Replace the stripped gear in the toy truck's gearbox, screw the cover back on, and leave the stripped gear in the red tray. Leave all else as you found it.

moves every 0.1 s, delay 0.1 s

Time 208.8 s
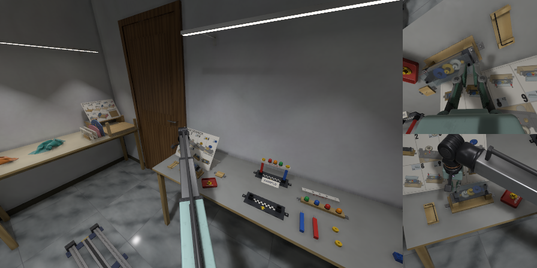C525 R467664500499600501438499578013e471610475

R478498513507435504500
R476500514509435504500
R477501514511436503500
R478503514513436503500
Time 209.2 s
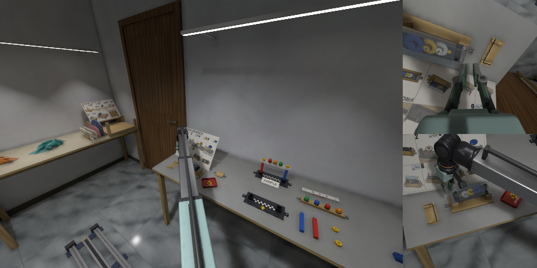C525 R459663505491599506400491500013e468609478

R480505512514436502500
R483508510515437500500
R486511508517437499500
R488514507518438499500
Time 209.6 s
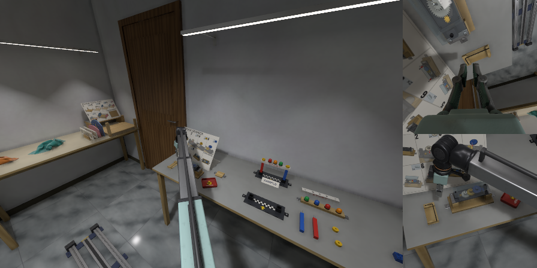C525 R452665510482598512430496429013e467613478

R491518505520438498500
R494521504521438497500
R497524502523439496500
R498525501524440495500
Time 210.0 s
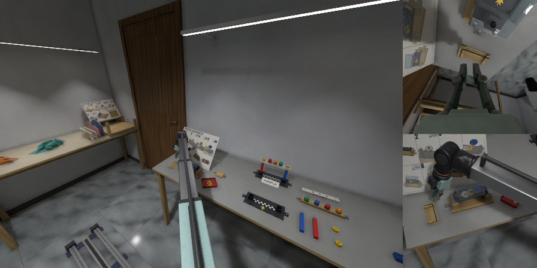C525 R449670511474595518489515402013e468618477

R499525501525442494500
R499524500524446494500
R500520500520457494500
R500513500515470496500
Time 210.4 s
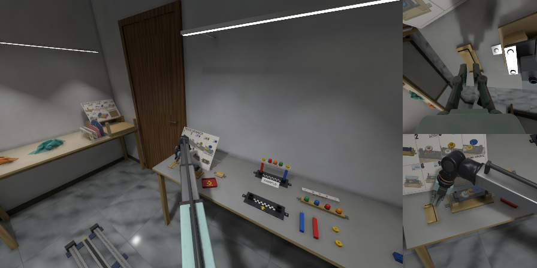C525 R448679512465591523556540427013e472628474

R500507500508484498500
hold
hold
hold
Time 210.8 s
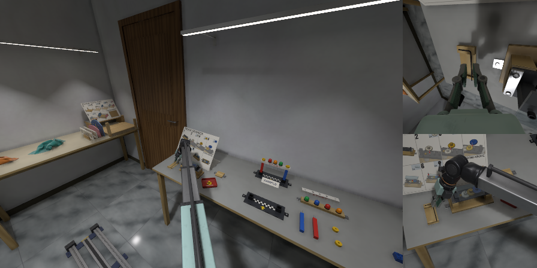C525 R448683512462589525574545451013e473632473

R499506501500500500500
R497512502
R496516503
R495516503
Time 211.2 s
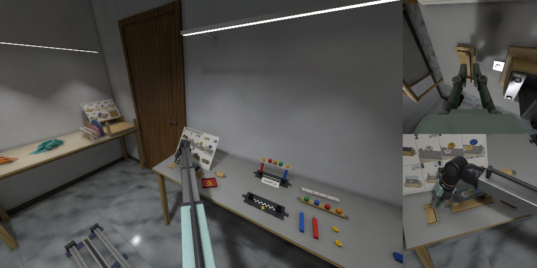C525 R447686512462589525574545451013e473635474

R495514503
R496512503
hold
hold
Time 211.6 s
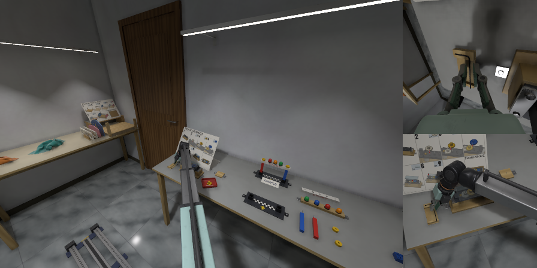C525 R446690513462589525574546451013e472639474

R499500500
R500500500500500500487
hold
R500500500
hold
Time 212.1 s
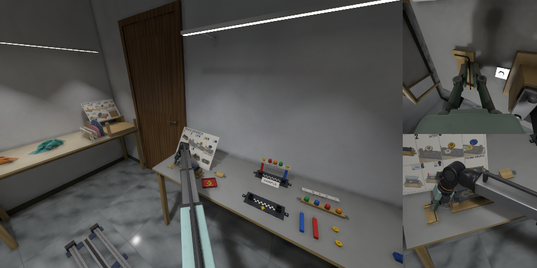C525 R446690513462589525574546451002e472639475

hold
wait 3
R503492498500501500500
R505481496498505502500
R506464496494517508500
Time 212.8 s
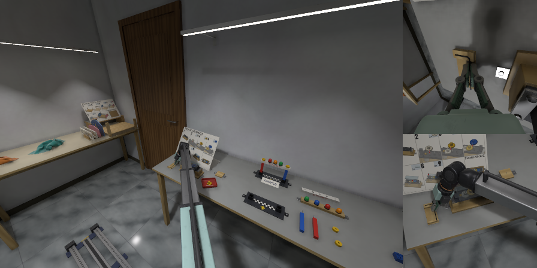C525 R446689513462589525574546450002e472637474

R504451497489531515500
R503442499484543522500
R503439498480548526500
R509445495477550529500
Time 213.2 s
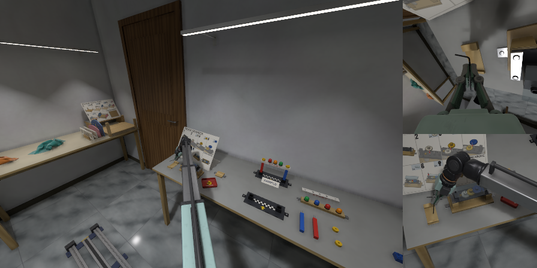C525 R448674512457586528547548426002e476627471

R518454491474550530500
R531467486472550532500
R541479481471548532500
R550490477470546533500
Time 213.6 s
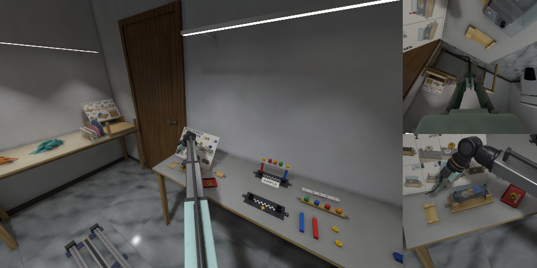C525 R455656509445576535470521407002e491616463

R555496474469544533500
R558500473467542533500
R558501472466540534500
R558501472465538535500
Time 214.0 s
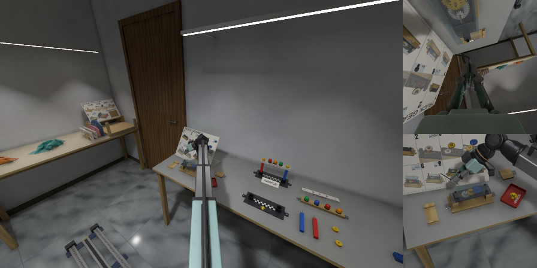C525 R472654500437567540431475433002e507619453

R558502473464536535500
R554504475464534535500
R547507478465530533500
R532512485472523527500
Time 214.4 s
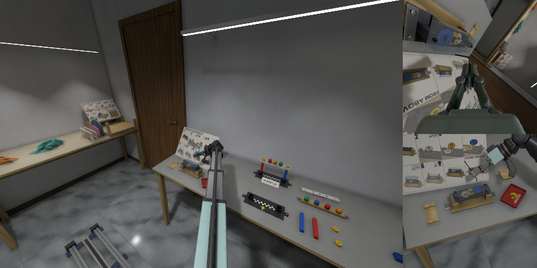C525 R492655490429555544434426488002e529625441

R517514492480516519500
R506511498489509511500
hold
R500502500498501501500
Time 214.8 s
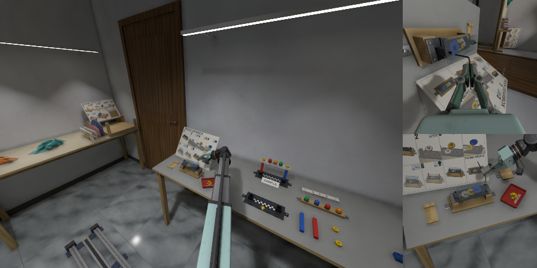C525 R501659486425548546458412524002e538632435

hold
hold
R500500500
hold
hold
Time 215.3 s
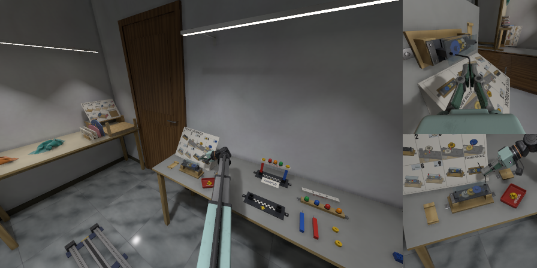C525 R501660486425548546459412525002e538633436

R500502499
R500504499501500500500
R500506499
R500506500
R500505500
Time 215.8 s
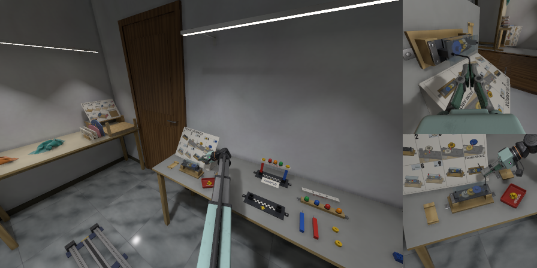C525 R501661486425547547460412525002e538635435

R500504500
R500503500
hold
hold
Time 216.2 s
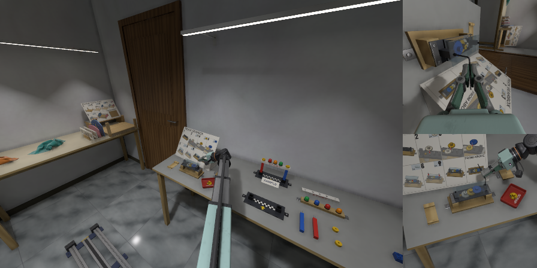C525 R501662486425547547460412525002e538635435

R500500500
hold
R500500500500501499500
R501500499500507500500
R502501498500513500500
R503501496500518500500
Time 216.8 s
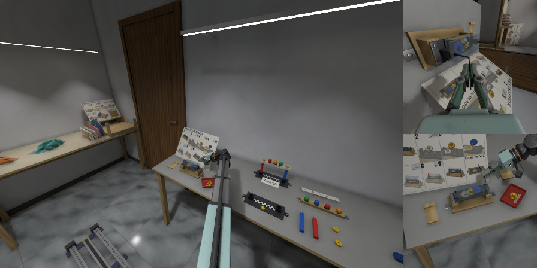C525 R501662486428548550461412527002e537635434

R503501496500519500500
R503501496500519500500
R503501496500519500500
R503501495500520500500
